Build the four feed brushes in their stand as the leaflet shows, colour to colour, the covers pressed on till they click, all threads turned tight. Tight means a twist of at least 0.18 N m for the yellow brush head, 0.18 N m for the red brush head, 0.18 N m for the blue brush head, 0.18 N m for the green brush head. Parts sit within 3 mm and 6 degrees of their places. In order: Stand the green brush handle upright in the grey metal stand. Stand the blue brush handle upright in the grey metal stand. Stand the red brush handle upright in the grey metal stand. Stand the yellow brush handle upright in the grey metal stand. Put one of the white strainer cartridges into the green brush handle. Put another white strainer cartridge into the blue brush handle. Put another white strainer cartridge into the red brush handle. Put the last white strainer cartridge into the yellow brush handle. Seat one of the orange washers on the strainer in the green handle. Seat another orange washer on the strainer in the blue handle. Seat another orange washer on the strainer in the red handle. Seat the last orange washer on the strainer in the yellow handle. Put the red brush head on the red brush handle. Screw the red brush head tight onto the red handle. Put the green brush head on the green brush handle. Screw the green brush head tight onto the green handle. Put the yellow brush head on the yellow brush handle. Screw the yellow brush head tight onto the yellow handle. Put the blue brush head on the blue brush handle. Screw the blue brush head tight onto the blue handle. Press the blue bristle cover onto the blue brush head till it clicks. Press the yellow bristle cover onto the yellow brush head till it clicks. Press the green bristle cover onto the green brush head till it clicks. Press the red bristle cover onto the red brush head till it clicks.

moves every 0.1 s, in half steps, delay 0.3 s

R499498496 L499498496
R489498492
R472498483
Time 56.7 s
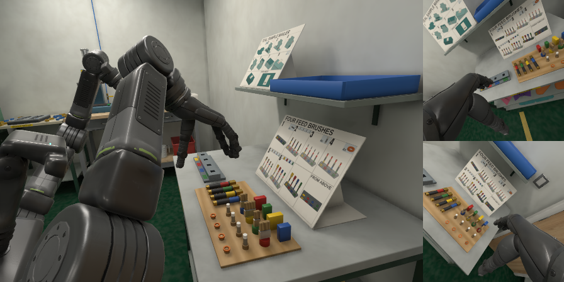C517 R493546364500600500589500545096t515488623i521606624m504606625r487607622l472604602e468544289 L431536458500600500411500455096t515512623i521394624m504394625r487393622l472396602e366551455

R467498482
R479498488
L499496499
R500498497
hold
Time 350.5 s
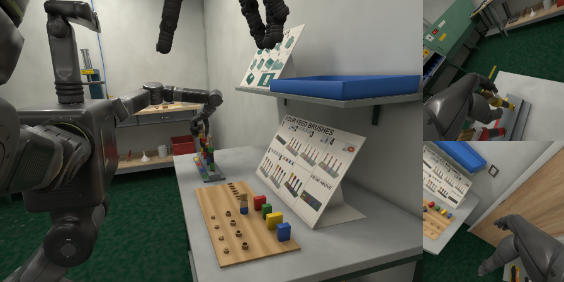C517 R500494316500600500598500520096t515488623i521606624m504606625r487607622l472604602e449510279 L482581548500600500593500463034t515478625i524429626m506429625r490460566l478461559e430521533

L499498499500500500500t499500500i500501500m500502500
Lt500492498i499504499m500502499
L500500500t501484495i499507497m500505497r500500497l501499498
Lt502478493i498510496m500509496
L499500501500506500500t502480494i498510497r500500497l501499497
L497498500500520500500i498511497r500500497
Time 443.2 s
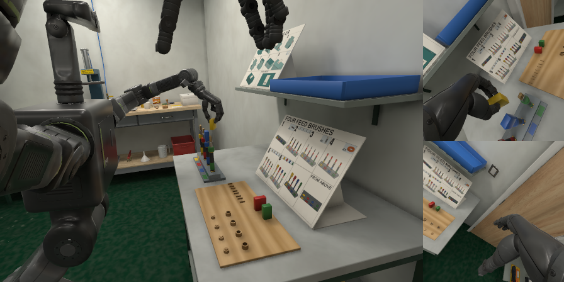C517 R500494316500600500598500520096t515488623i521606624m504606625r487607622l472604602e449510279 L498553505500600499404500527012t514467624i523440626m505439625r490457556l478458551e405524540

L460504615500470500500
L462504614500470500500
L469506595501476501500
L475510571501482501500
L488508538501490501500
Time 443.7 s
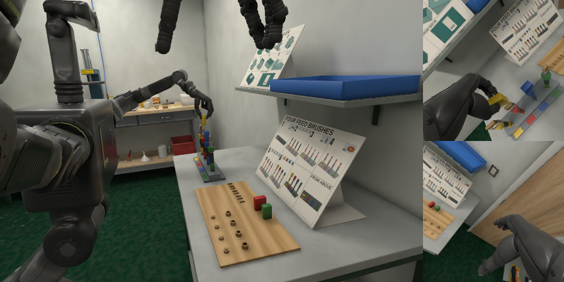C517 R500494316500600500598500520096t515488623i521606624m504606625r487607622l472604602e449510279 L488554533500600499400500502012t514467624i523440626m505439625r490457556l478458551e391531541

hold
hold
hold
hold
hold
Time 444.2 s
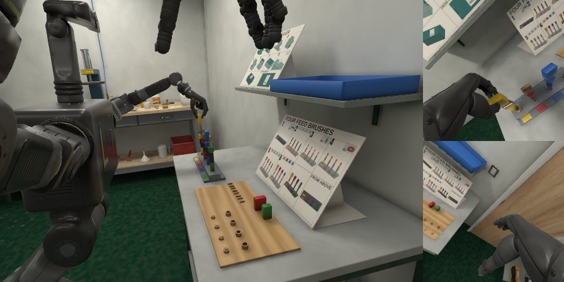C517 R500494316500600500598500520096t515488623i521606624m504606625r487607622l472604602e449510279 L482555549499600499401499488012t514467624i523440626m505439625r490457556l478458551e386533541

L504500499
hold
L503500497
L501498499
hold
hold
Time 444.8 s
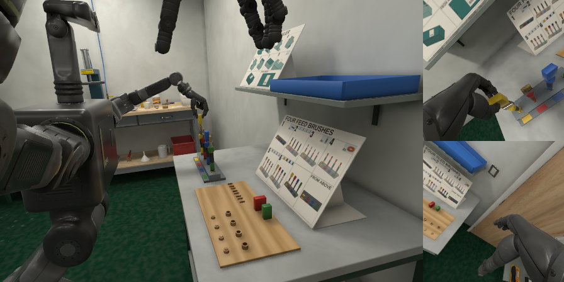C517 R500494316500600500598500520096t515488623i521606624m504606625r487607622l472604602e449510279 L483556548499600499401499488012t514467624i523440626m505439625r490457556l478458551e386533541

L500506500500494497500
L499512501497488494500
L499518501
L499518501497494497500
L497518503496498496500
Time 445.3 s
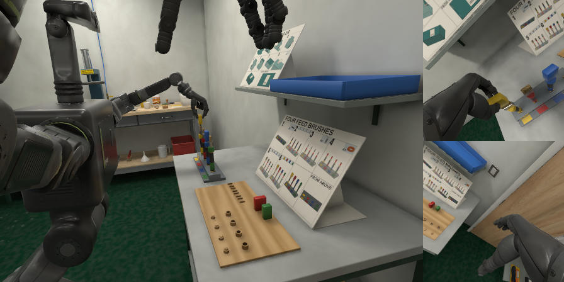C517 R500494316500600500598500520096t515488623i521606624m504606625r487607622l472604602e449510279 L483556548500600499401500486012t514467624i523440626m505439625r490457556l478458551e386533541

L494516506491500492500
L493514507489500489500
L493514507489500489500
L496514504
L497514503499500496500
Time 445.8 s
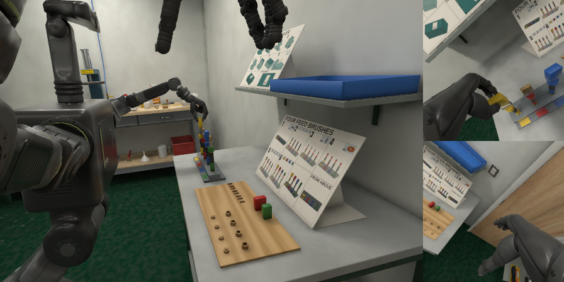C517 R500494316500600500598500520096t515488623i521606624m504606625r487607622l472604602e449510279 L482560549505600494402504483012t514467624i523440626m505439625r490457556l478458551e382535541

L500514500
L503512497501500501500
L507512493507502510500
L514508489514504517500
L513504490514504514500
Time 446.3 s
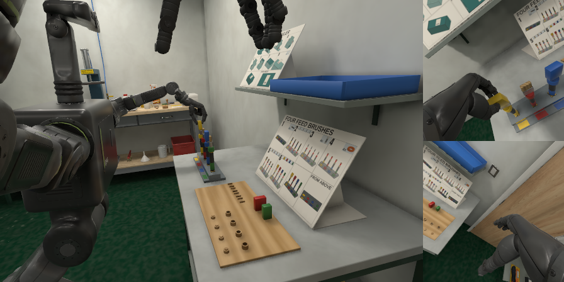C517 R500494316500600500598500520096t515488623i521606624m504606625r487607622l472604602e449510279 L481564550510599491402508482012t514467624i523440625m505439625r490457556l478458551e378537540

hold
hold
hold
hold
hold
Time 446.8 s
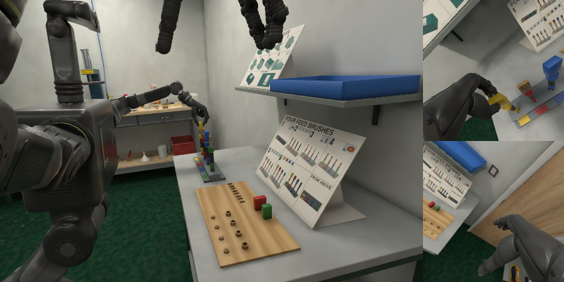C517 R500494316500600500598500520096t515488623i521606624m504606625r487607622l472604602e449510279 L483566548501600498401501484012t514467624i523440625m505439625r490457556l478458551e382535541

L500508500
L500518500
L500526500
L501524499
L501524499
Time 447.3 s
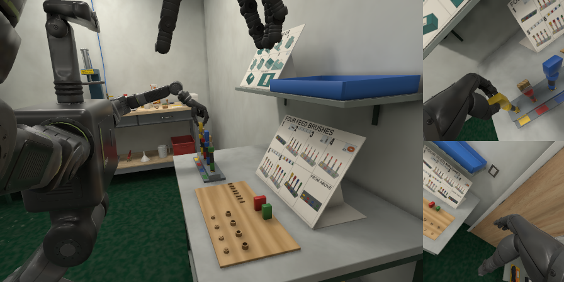C517 R500494316500600500598500520096t515488623i521606624m504606625r487607622l472604602e449510279 L482567549502600498401501484012t514467624i523440625m505439625r490457556l478458551e382535541

L500532500
L500532503
hold
L500518503
L499508504
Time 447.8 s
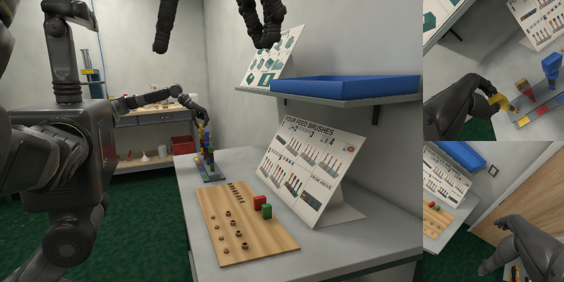C517 R499494316500600500598500520096t515488623i521606624m504606625r487607622l472604602e449510279 L483569548503600499401503484012t514466624i523440625m505439624r490457556l478458551e381536540

L499496504
L500488503
L500486500
hold
hold
